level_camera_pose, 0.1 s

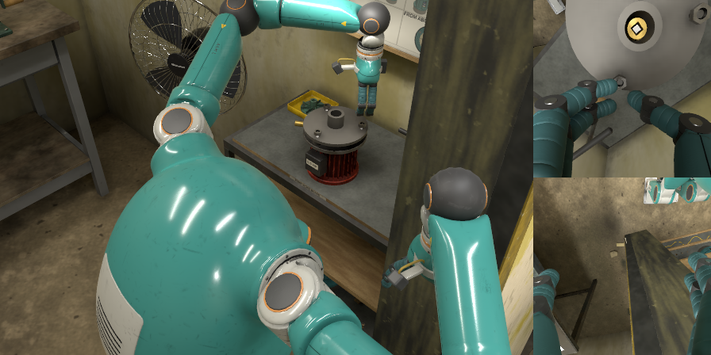R 218 723 508, 0 100 0, -53 0 85, 126, tips 0 -75 146, 12 74 147, -12 74 147. L 213 806 1158, -1 100 0, 2 0 100, 10, tips 0 14 142, 12 -13 144, -12 -13 144. Base. Camera 1024, -2 66 75, 100 3 0
R554681377500600500447500585126t500500500i500500500m500500500 L553702540499600500502500600010t500500500i500500500m500500500 B500500500

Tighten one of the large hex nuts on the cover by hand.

L553702540499600500473500596022t500506503i500493503m500493503
